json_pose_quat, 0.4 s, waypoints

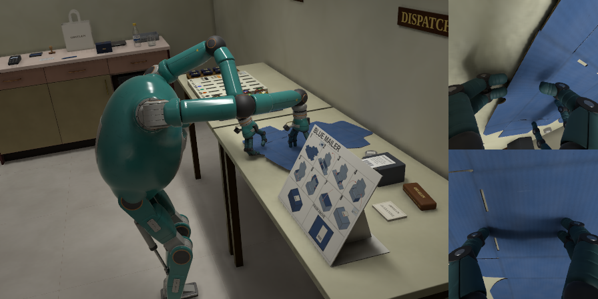R 649 -104 20, 3 -3 -100, -35 94 -4, 117, tips 0 -67 146, 12 69 146, -12 66 146. L 473 -52 14, 36 -1 -93, 66 71 24, 47, tips 0 32 129, 12 -31 131, -12 -32 131. Base. Camera 136 -1888 879, 9 91 -41, 99 -13 -9
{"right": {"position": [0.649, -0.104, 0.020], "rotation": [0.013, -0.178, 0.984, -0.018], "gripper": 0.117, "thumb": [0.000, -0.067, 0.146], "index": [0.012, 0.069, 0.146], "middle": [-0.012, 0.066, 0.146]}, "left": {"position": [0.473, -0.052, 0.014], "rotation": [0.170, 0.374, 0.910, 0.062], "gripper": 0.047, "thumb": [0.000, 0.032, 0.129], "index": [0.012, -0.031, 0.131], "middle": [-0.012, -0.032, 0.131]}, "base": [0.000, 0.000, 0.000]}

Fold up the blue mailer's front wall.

{"right": {"position": [0.645, -0.107, 0.010], "rotation": [0.009, -0.183, 0.982, -0.032], "gripper": 0.115, "thumb": [0.000, -0.066, 0.146], "index": [0.012, 0.065, 0.147], "middle": [-0.012, 0.066, 0.147]}, "left": {"position": [0.485, -0.057, 0.014], "rotation": [0.197, 0.513, 0.834, 0.043], "gripper": 0.030, "thumb": [0.000, 0.032, 0.130], "middle": [-0.012, -0.019, 0.127]}}
